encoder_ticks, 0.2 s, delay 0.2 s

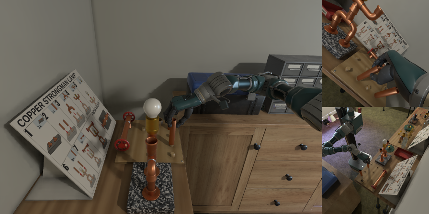R joints 131 103 -124 130 57 -53 28, 466 -355 928, 32 -9 -94, 94 13 30, 16, tips 15 29 124, 20 60 125, 4 59 125, -10 40 66, -21 39 60. Torso joints 574. Base. Camera 592 259 1327, -11 -88 -46, -99 11 3
3543,3216,635,3528,2701,1443,2370,16,15,29,124,20,60,125,4,59,125,-10,40,66,-21,39,60,574,0,0,2048

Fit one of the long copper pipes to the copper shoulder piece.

3583,3155,782,3494,2856,1315,2328,0,18,45,120,20,47,121,4,58,124,-10,40,66,-21,39,60,574,0,0,2048
